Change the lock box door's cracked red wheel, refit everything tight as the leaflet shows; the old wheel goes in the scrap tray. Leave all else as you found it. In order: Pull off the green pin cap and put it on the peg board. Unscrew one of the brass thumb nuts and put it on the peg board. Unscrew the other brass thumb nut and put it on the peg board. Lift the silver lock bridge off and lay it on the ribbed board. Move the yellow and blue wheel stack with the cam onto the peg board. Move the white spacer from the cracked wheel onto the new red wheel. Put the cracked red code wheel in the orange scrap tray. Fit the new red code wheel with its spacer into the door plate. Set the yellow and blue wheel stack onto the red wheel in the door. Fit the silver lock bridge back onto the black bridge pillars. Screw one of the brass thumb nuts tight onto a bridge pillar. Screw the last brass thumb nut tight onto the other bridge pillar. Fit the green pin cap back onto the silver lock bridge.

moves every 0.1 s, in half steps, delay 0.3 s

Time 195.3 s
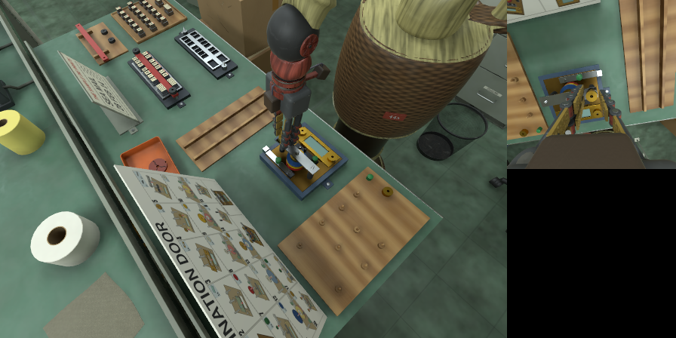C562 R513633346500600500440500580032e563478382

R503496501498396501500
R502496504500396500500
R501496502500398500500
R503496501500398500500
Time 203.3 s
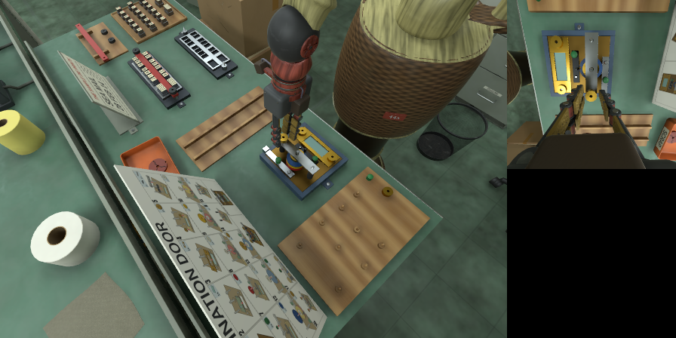C562 R513633346500600500433500426032e563479382

R501496502500398500500
R503496501500408500468
R503496501500442500500
R503496501500476500500
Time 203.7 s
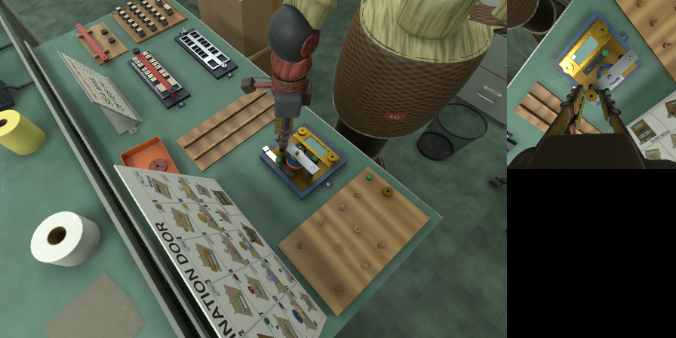C562 R513633346500600500504500400033e563479382

hold
hold
hold
hold
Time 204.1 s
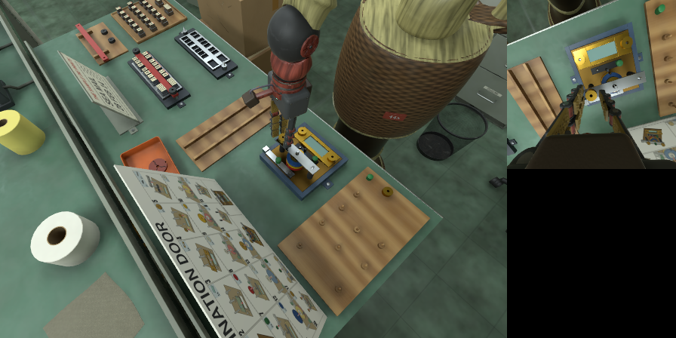C562 R513633346500600500540500408032e563479382

hold
hold
R503498501500544500500
R503498501500586500500
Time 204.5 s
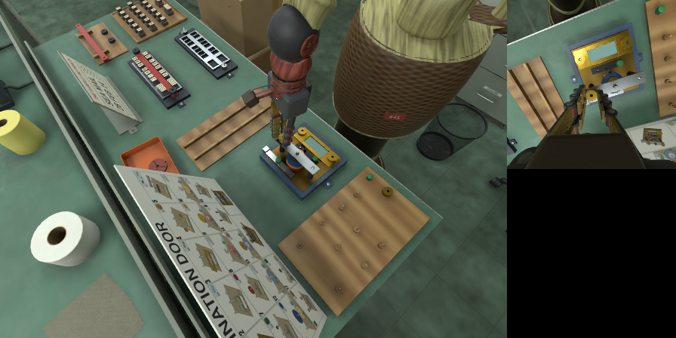C562 R513633346500600500540500408023e563479382

R503498501500602500500
R503498501500602500500
R503498501500604500500
R503498501501604502500
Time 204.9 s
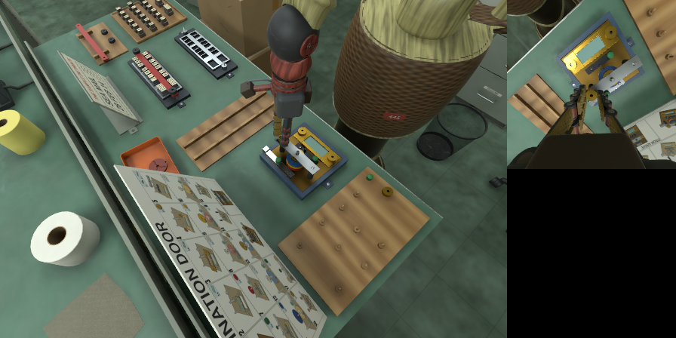C562 R513633346500600500490500401022e563479382

R503498501501602502500
R503498501500602500500
R503498501500604500500
R503498501500604500500
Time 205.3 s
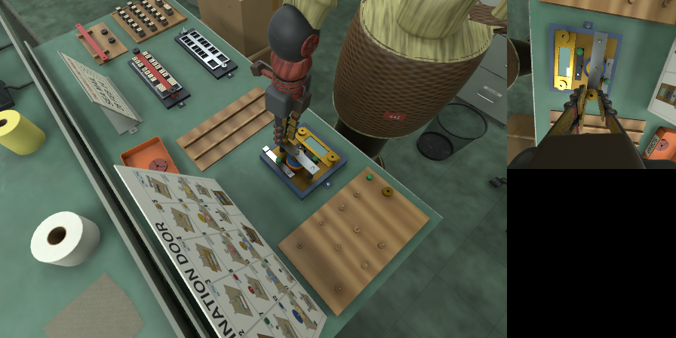C562 R513633346500600500429500429022e563479382

R503498501500602500500
R502498499500602500500
R502498499501604502500
R502498499501604502500
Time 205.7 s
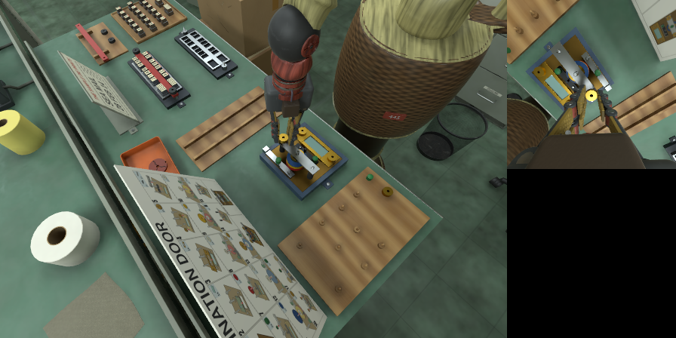C562 R513633346500600501400500499022e563479382

R500498500498602501500
R500498500499602503500
R500498500501604502500
R500498500501604502500
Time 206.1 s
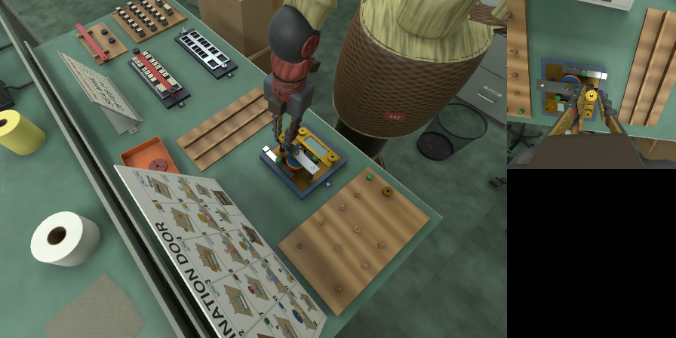C562 R513633346500600501428499570022e563479382

R501498502501602502500
R501498502501602502500
R501498502501604502500
R501498502501604502500
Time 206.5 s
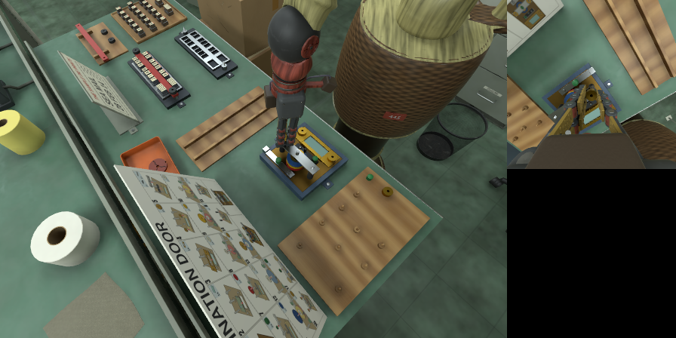C562 R514633346500600501508499600022e563479382

R501498502501602502500
R501498502501602502500
R501498502501604502500
R501498502501604502500
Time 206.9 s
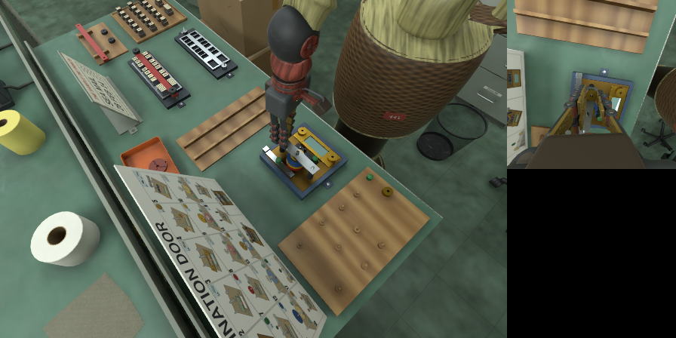C562 R513633346500600501576499566022e563479382

R501498502501602502500
R502498504501602502500
R502498504501604502500
R502498504501596502510
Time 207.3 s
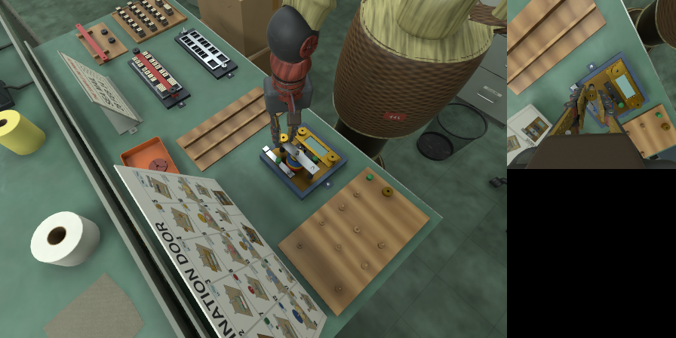C562 R513633346500600500600500503022e563479382

R504498503501560502500
hold
hold
hold
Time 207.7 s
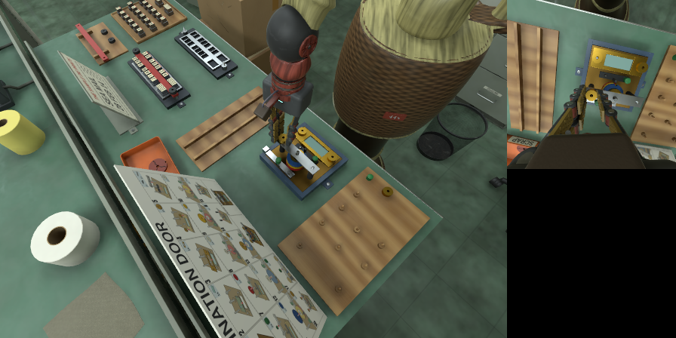C562 R513633346500600500576500435022e563479382

R503496501
R500496500500492500500
R501496502500458500500
R501496502500420500500
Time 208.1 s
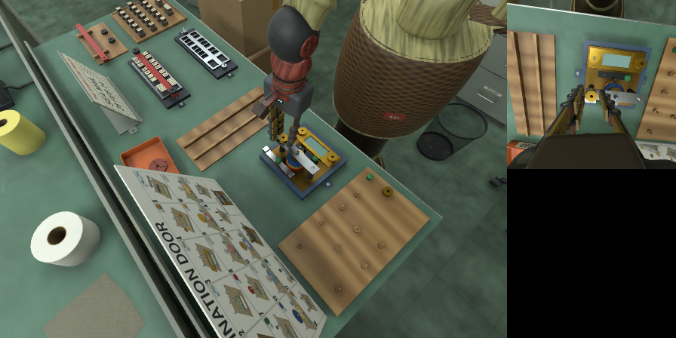C562 R513634346500600500575500434033e563479382

R503496501500400500500
R503496501500396500500
R504496503500396500500
R503496501500398500500
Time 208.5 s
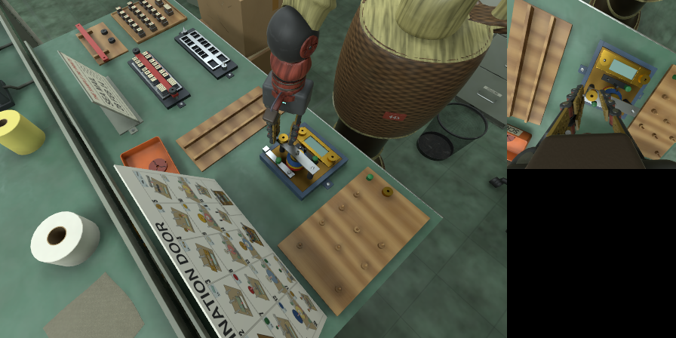C562 R513633346500600501595500469032e563479382

R503496501499398498500
R501498502499398498500
R501498502500398500500
R503496501500396500500
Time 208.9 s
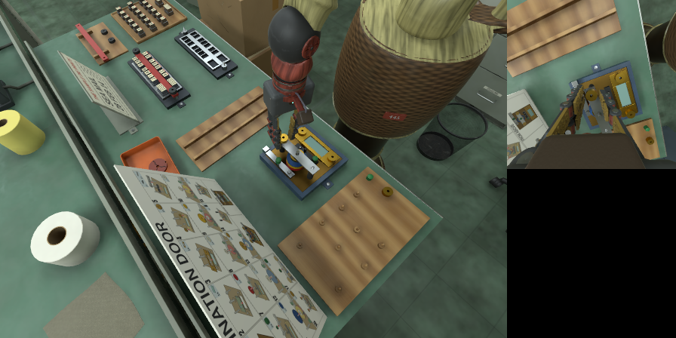C562 R513633346500600501589500545033e563479382

R504496503500396500500
R502496504498398501500
R501496502500398500500
R503496501500398500500
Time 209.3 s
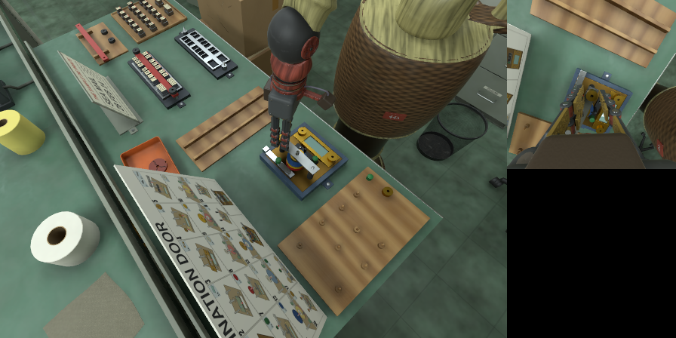C562 R513633346500600501522499598033e563479382

R503498501499396498500
R501498502500396500500
R501496502500398500500
R503496501500398500500
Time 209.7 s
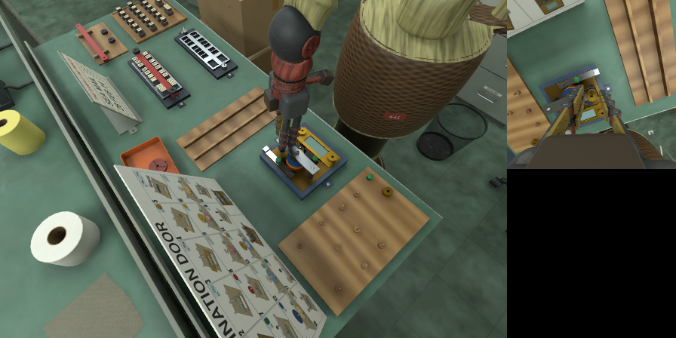C562 R513633346500600501447499585033e563479382

R503496501500398500500
R503496501500396500500
R503496501500396500500
R503496501500398500500
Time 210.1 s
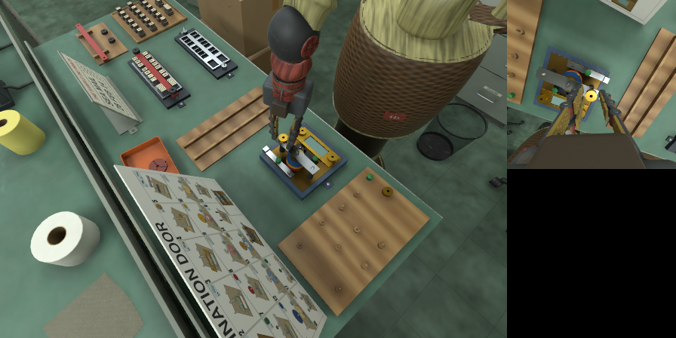C562 R513633346500600501403500523032e563479382

R503496501500398500500
R501498502500396500500
R502498504499396498500
R504496503499398498500
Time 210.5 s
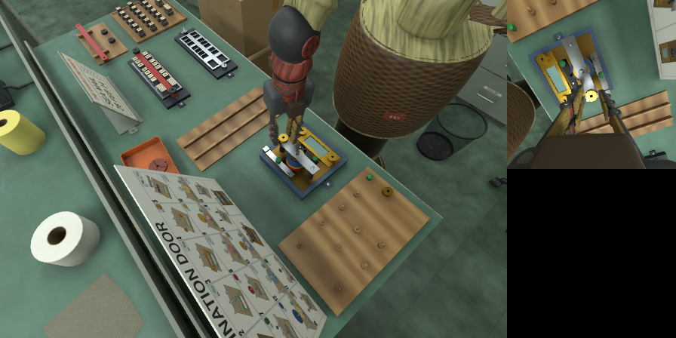C562 R513633346500600501414500448032e563479382

R503496501498398501500
R503496501498398501500
R503496501500400500500
R501496502500408500468
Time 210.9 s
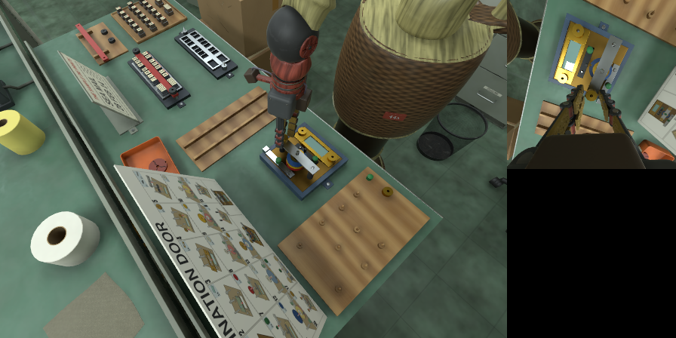C562 R513633346500600500466500406032e562479382

R503498501500440500500
R503496501500476500500
hold
hold
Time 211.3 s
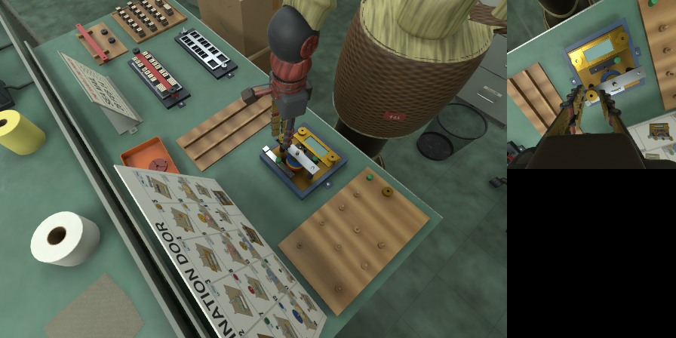C562 R513633346500600500535500406033e563479382

hold
hold
hold
R502496504500542500500
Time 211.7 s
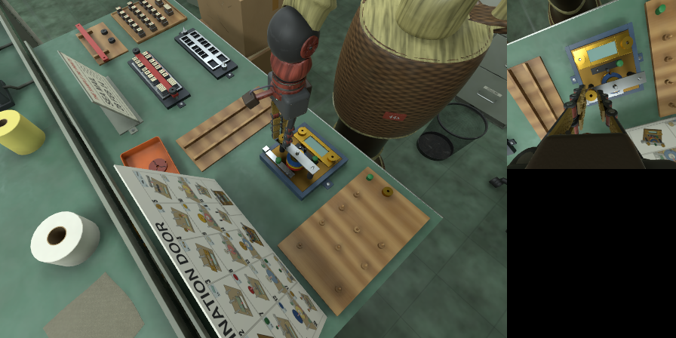C562 R513633346500600501540500408023e563479382

R502496504500586500500
R504496503500602500500
R504496503501602502500
R504496503501602502500
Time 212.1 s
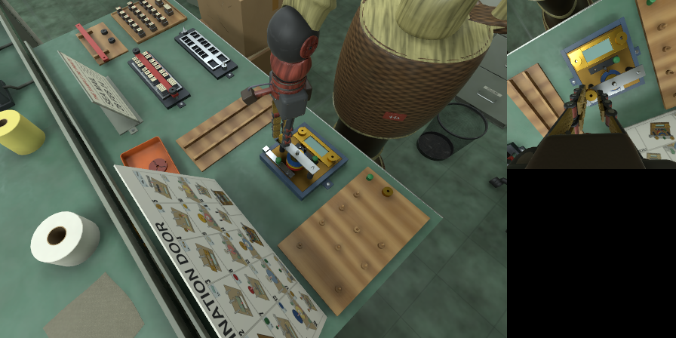C562 R513633346500600500510500400022e563479382

R504496503500602500500
R504496503500602500500
R503496501500604500500
R503496501500604500500
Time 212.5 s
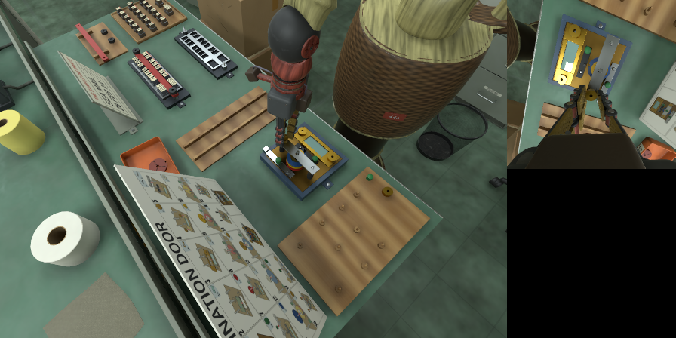C562 R513633346500600500445500416022e563479382

R503496501500602500500
R503496501500602500500
R503496501500602500500
R503496501501602502500
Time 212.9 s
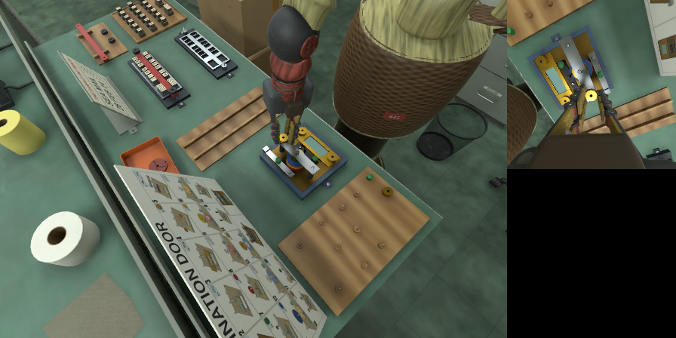C562 R513633346500600500402500479022e563479382

R503496501501602502500
R502496499500604500500
R502496499500604500500
R502496499501602502500
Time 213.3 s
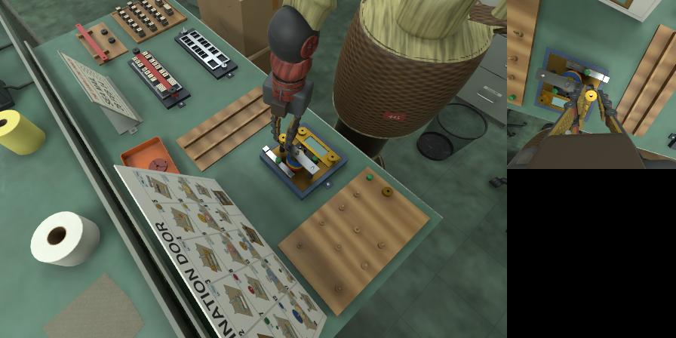C562 R513633346500600501421499561022e563479382

R502496499501602502500
R502496499501602502500
R502496499501602502500
R502496499501602502500
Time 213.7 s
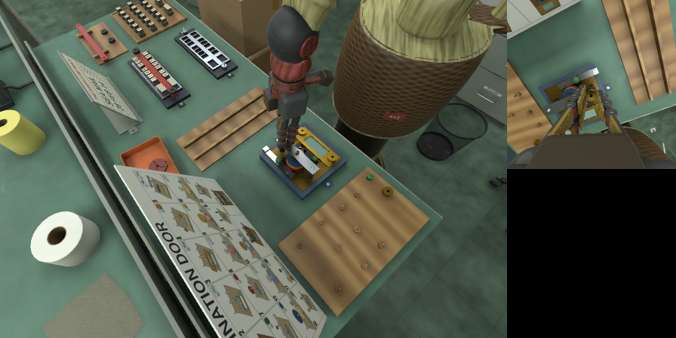C562 R513634346500600501487499599022e562479382

R500496500501602502500
R500496500501604502500
R500496500499604503500
R500496500498604501500
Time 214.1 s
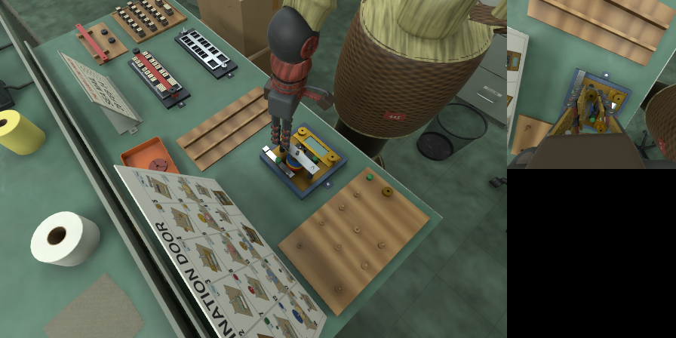C562 R514634346500600501559499580022e562479382

R501496502498596501500
R502496504500560500500
R502496504501524502500
hold
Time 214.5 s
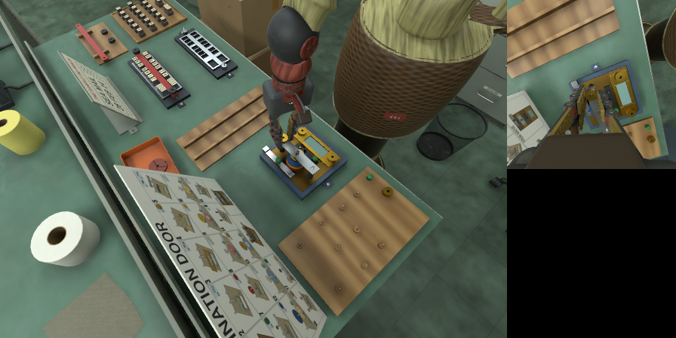C562 R513634346500600500598500519023e562479382

hold
R501496502500502500511
hold
hold
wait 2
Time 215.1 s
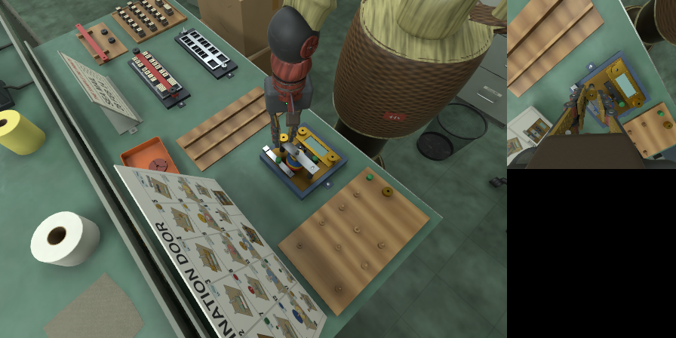C562 R513634346500600500600500509023e563479382

hold
R504494503
R504478503
R506462499500498500500
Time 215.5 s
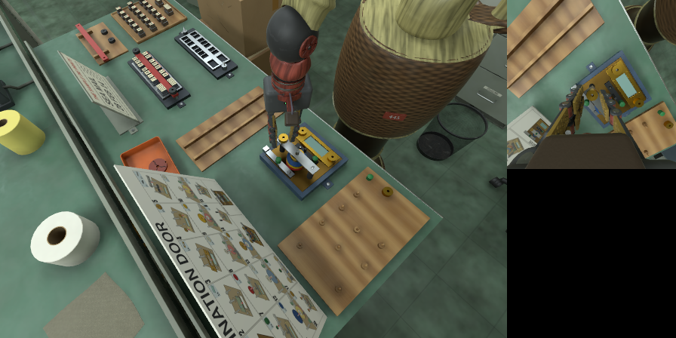C562 R513634346500600500600500509034e562479382

R524456489500488500500
R546464479500476500503
R563478473500468500500
R570492469500466500500
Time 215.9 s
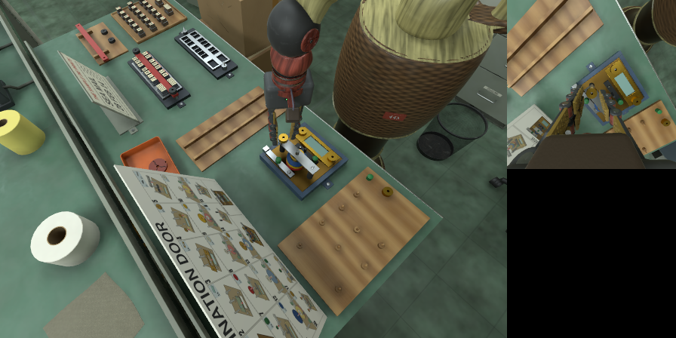C562 R513630346500600500600500509034e565477384

R571500468500464500500
R570502466499464498500
R571504468499466498500
R571506468499466498500
